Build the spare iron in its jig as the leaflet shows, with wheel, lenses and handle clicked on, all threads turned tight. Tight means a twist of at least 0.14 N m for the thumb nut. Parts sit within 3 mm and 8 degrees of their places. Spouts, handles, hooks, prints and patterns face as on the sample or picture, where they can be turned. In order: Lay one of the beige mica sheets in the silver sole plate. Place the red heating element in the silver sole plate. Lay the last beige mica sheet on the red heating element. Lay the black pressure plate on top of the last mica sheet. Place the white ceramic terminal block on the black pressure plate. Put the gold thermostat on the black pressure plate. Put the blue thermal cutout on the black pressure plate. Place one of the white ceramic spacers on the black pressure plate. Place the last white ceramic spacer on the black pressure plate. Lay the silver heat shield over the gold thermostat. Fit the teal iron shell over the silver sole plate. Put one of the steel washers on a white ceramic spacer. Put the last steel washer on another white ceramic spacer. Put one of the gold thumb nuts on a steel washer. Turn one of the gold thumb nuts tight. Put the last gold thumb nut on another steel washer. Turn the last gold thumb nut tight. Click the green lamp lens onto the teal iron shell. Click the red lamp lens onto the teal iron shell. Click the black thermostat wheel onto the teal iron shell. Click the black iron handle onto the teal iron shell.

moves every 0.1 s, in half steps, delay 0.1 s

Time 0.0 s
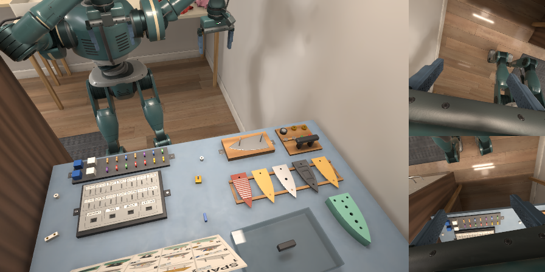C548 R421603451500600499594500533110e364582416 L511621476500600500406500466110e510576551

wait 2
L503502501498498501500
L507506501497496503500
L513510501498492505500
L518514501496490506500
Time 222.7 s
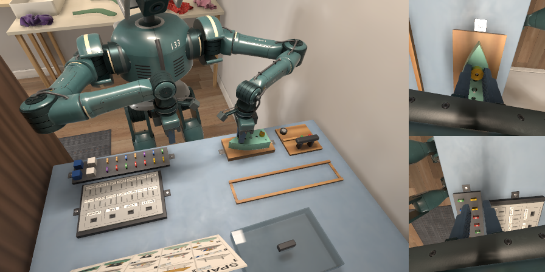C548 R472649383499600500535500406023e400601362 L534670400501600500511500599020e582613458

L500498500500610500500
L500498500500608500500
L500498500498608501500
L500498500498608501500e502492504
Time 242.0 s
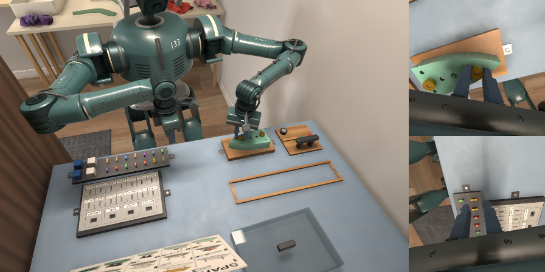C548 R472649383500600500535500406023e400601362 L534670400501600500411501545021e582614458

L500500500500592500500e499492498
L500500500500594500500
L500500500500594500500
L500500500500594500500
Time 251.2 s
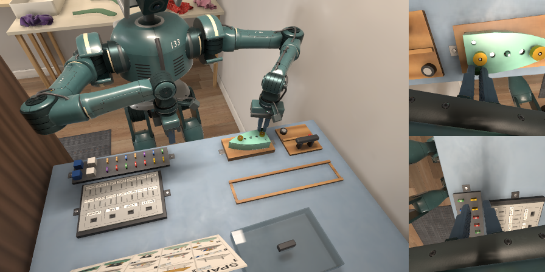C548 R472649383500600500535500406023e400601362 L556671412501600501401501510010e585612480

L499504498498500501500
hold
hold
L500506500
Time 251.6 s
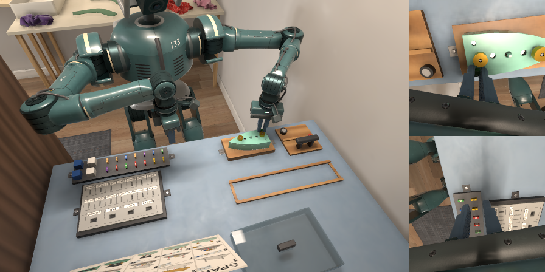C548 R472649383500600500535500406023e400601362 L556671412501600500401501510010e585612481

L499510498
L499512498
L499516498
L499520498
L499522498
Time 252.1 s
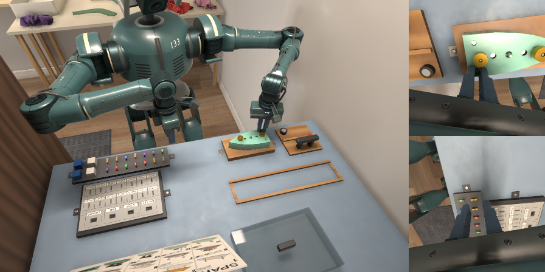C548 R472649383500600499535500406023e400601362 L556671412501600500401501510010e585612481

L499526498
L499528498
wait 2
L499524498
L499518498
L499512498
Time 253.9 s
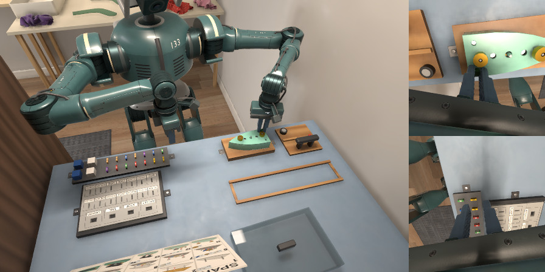C548 R472649383500600500535500406023e400601362 L556671412501600500401501510010e585612481

hold
L500498500
hold
L500488500
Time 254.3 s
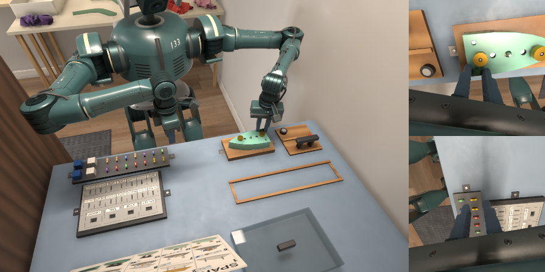C548 R472649383500600500535500406023e400601362 L556671412501600500401501510020e585612481

L503464501
L527460501500504500505
L568476505500508500500
L595496507500510500500
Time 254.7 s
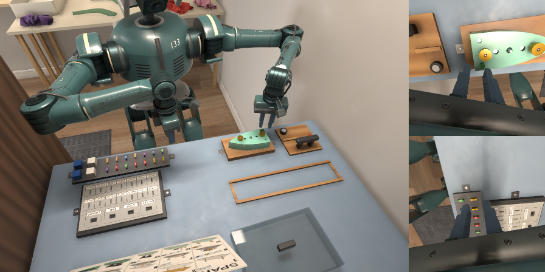C548 R472649383500600500535500406023e400601362 L563664412501600500401501513025e585611484

L604514508500510500500
L605522505500510500500
L605524505500512500500
L604524506499512498500
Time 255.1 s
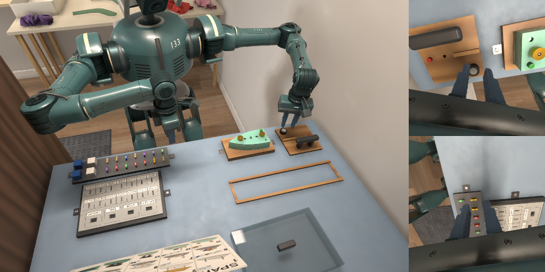C548 R472649383500600500535500406023e400601362 L586668414500600500402500522025e584612489

L604524508499510498500e501498497
L591520507499510498500e503496492
L570516504499508498500
L542510501
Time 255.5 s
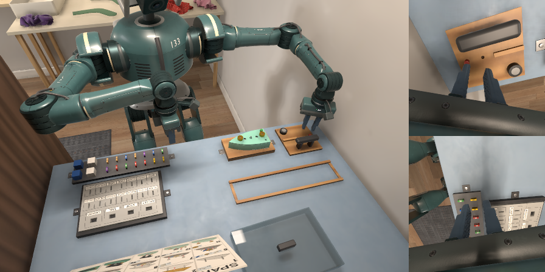C548 R472649383499600500535500406023e400601362 L606672416500600500404500528025e584612488

L517504499
hold
hold
hold
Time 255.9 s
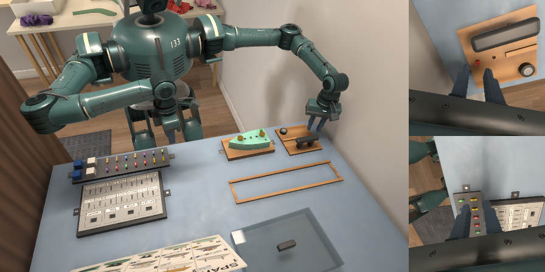C548 R472649383500600500535500406023e400601362 L608673416501600500404501529025e584612487

hold
L498514501
L498528501502500499500
L498538501
L500538500
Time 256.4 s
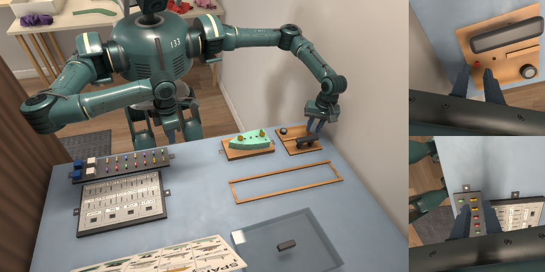C548 R472649383500600500535500406023e400601362 L608678416501600501404501529025e584613486

L500530500
L500518500
L500510500
hold
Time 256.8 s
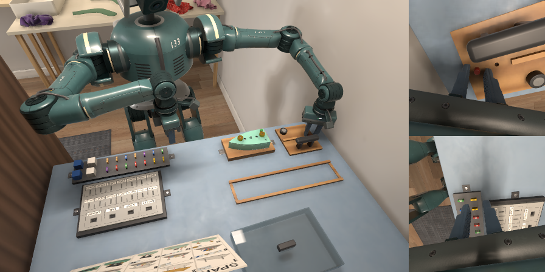C548 R472649383500600500535500406023e400601362 L608683416501600501404501529025e584614486

hold
L499498498501500502476
hold
L500500500
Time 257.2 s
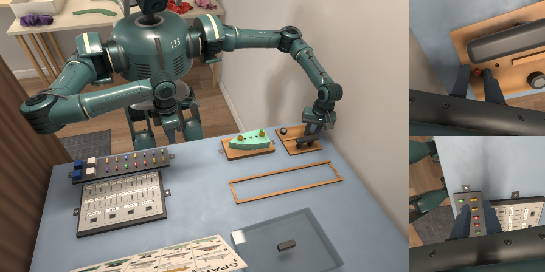C548 R472649383500600500535500406023e400601362 L608683416500600501404500529018e584614485

hold
hold
hold
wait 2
L498480501500498500500
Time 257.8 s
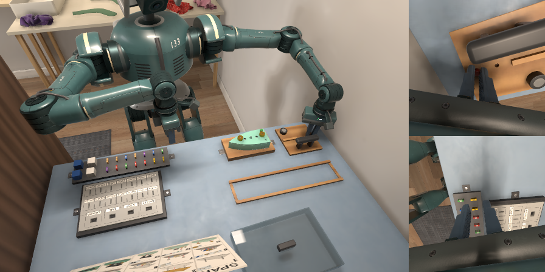C548 R472649383500600500535500406023e400601362 L608682416500600501404500529009e584614485

L495460498500494500500
L474450492500482500500
L450450485500472500500
L435460481500466500500
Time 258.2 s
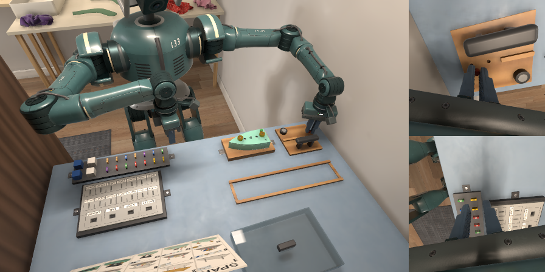C548 R472649383500600500535500406023e400601362 L600671413501600501401501513009e584612486

L427470478500464500500
L423474475501466502500
L423476475501466502500e504492479
L424478477500464500500e504490474
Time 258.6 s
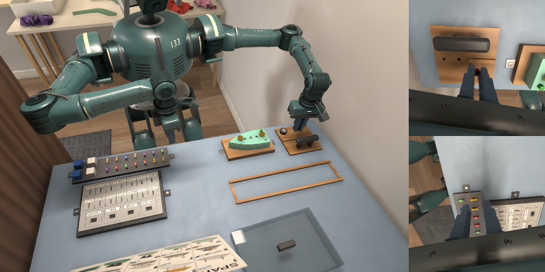C548 R472649383499600500535500406023e400601362 L583666408501600501401501486009e585611483

L424478477500464500500e500494471
L424478477501466502500e499496468
L423480475501466502500e499494463
L426492476501464502500e497494460
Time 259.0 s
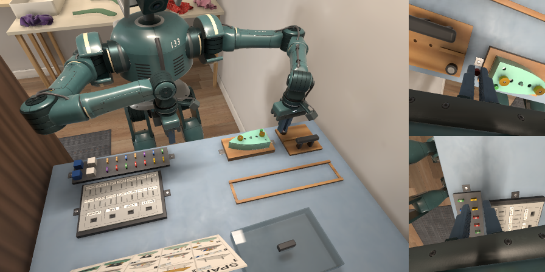C548 R472649383499600500535500406023e400601362 L568661403500600501407501464009e585610476

L432508480500466500500
L457524487498478501500
L482532495499490503500
L497522499501496502500
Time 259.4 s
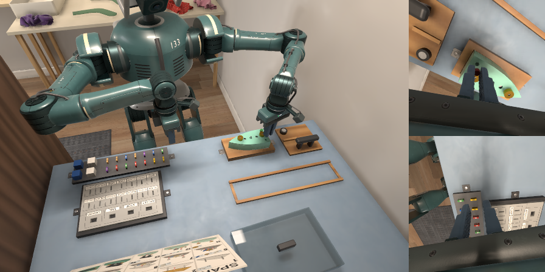C548 R472649383500600500535500406023e400601362 L558666400500600501415500448009e584611470

L502508499500498500500
L502502499
hold
L501502502
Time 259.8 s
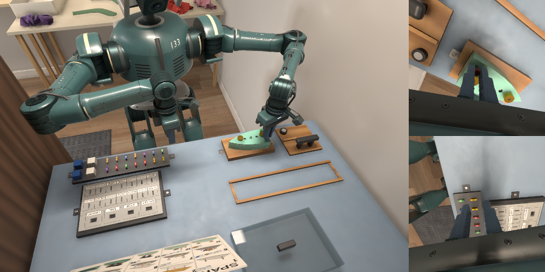C548 R472649383500600500535500406023e400601362 L558667400500600501415500447009e584611470

L501510502499500498500
L501518502
L502518499
L502516499
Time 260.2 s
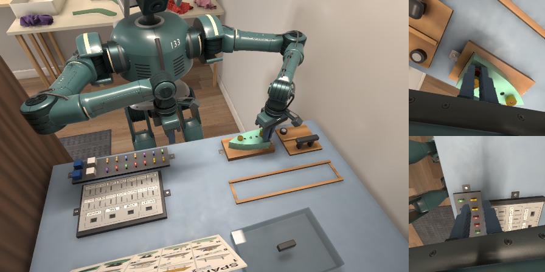C548 R472649383500600500535500406023e400601362 L559670400501600500415501447009e584612471

hold
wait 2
L500504500
L502508499
L502512499
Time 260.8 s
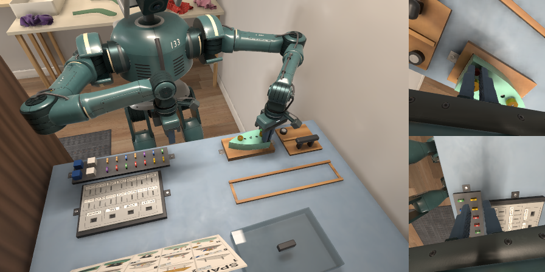C548 R472649383500600500535500406023e400601362 L558671400500600500415500447009e584612471

L502516499
L502518499
L503522501
L503526501
L503530501
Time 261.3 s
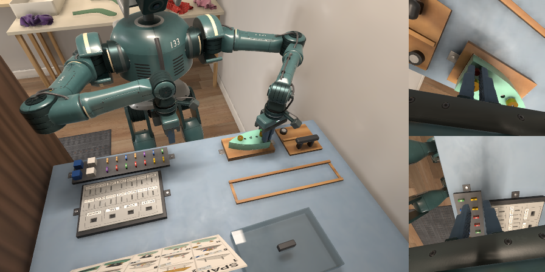C548 R471649383500600499535500406023e400601362 L558671400501600499415500447009e584612471

hold
hold
L501524502
L501518502
L501514502
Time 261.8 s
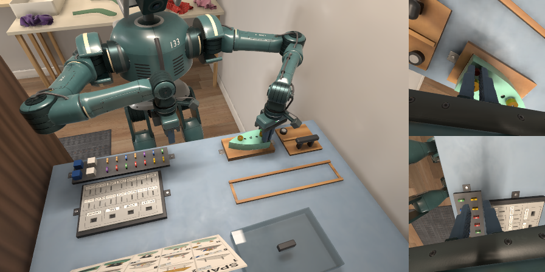C548 R472649383500600500535500406023e400602362 L558671400501600500415500447009e584613471

L500508500
hold
hold
L501502502
L501498502
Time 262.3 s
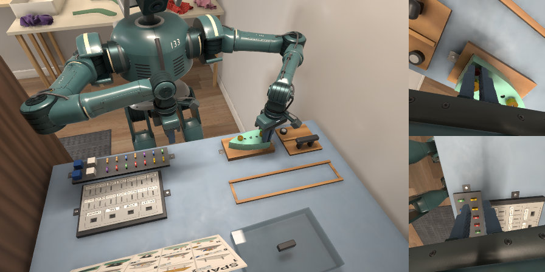C548 R472649383500600500535500406023e400601362 L558671400501600500415501447009e584613471

L501496502
hold
hold
hold
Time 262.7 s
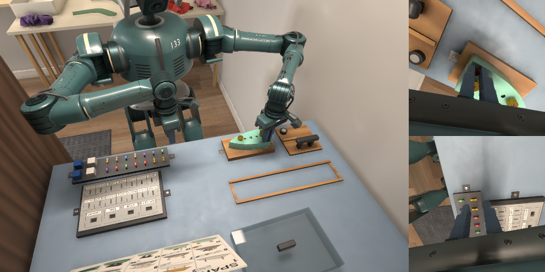C548 R472649383500600500535500406023e400601362 L559671401500600500415501447009e584613471

L500498500500500500510
hold
hold
hold
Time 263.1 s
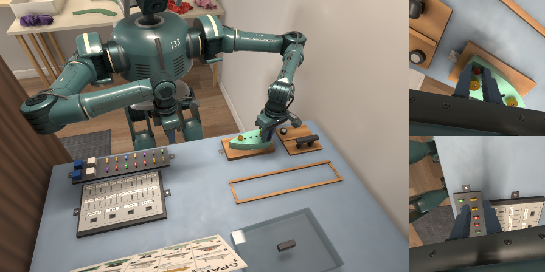C548 R472649383500600500535500406023e400601362 L559670401501600500415501447019e584612471

L500490500
L500470500
L510464508499510498525
L529474524499524498500
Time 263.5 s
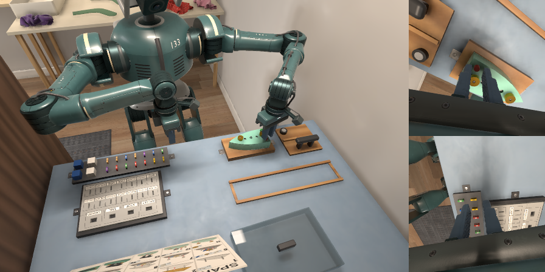C548 R472649383500600500535500406023e400601362 L560665402501600500412501452025e584611472

L543492538500532500500
L548508542500534500500
L549520541500534500500
L550524543500534500500
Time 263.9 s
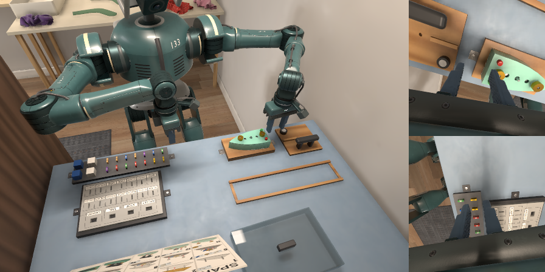C548 R472649383500600500535500406023e400601362 L571667411501600500403501476044e585611484

L550524543500534500500
L548524542500532500500
L542522534500528500500
L531516525502522499500
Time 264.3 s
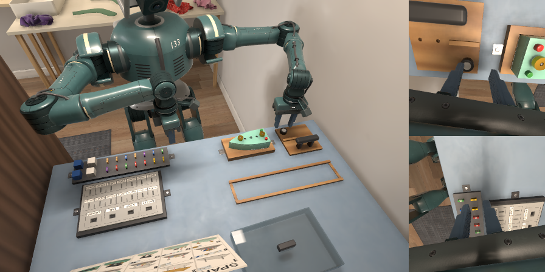C548 R472649383500600500535500406023e400601362 L581672420500600500400500499044e583612494

L518510516502514499500
L508504507
hold
hold
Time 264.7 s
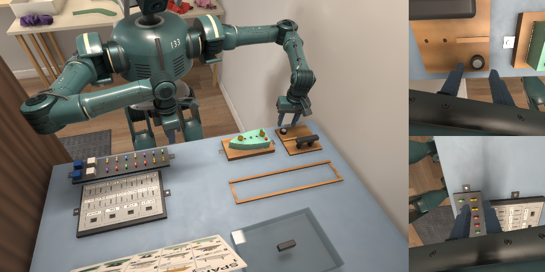C548 R472649383500600500535500406023e400601362 L582673421500600500400500503044e583612496

hold
L499514498
L498528496
L499536498
L499538498
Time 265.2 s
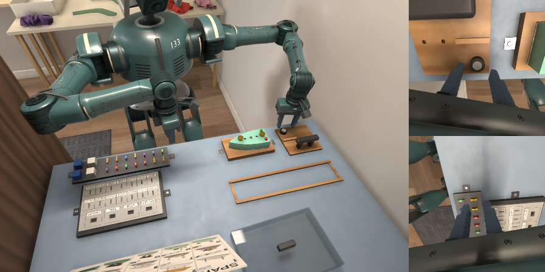C548 R472649383500600500535500406023e400601362 L582677421500600500400500503044e583612495

L499530498
L500520500
hold
hold
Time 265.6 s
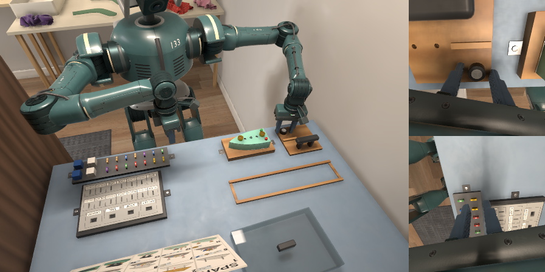C548 R472649383500600500535500406023e400601362 L582682421500600500400500503044e583613495

L500500500499500498460
L500500500500500500460
L500500500500500500460
L500500500500500500466
